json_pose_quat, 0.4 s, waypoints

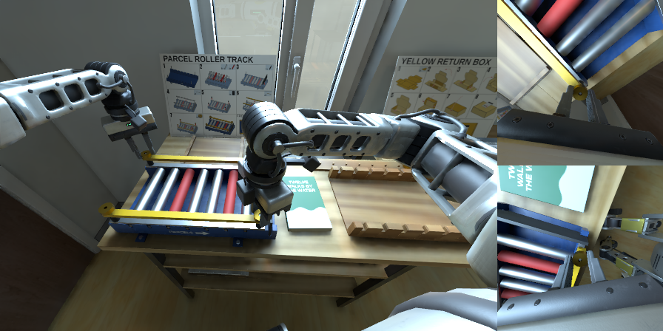R 317 -110 101, 0 0 -100, -98 -18 0, 27. L 613 145 101, 1 0 -100, -29 96 0, 25. Base. Head -17 44. Camera 119 -24 448, 69 -21 -69, -29 -96 0
{"right": {"position": [0.317, -0.110, 0.101], "rotation": [0.000, -0.768, 0.640, 0.002], "gripper": 0.027}, "left": {"position": [0.613, 0.145, 0.101], "rotation": [0.004, -0.145, 0.989, 0.000], "gripper": 0.025}, "base": [0.000, 0.000, 0.000], "head": [-0.296, 0.760]}

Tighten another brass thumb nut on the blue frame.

{"right": {"position": [0.317, -0.110, 0.102], "rotation": [0.000, -0.925, 0.381, 0.002], "gripper": 0.042}, "left": {"position": [0.611, 0.146, 0.101], "rotation": [0.000, -0.017, 1.000, 0.000], "gripper": 0.017}, "head": [-0.297, 0.760]}
